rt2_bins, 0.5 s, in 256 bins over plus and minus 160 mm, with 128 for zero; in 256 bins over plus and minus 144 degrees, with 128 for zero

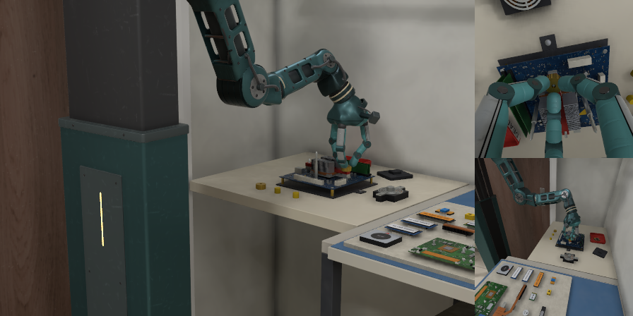R 522 -64 71, 0 0 -100, -71 71 0, 14, tips 0 -15 153, 13 7 152, -13 8 153. Base. Camera -990 -1037 496, 73 64 -23, 66 -75 -1

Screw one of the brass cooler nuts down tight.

0 128 128 130 128 128 72 230 128 128 128 128 128 128 128 128 128 128 128 128
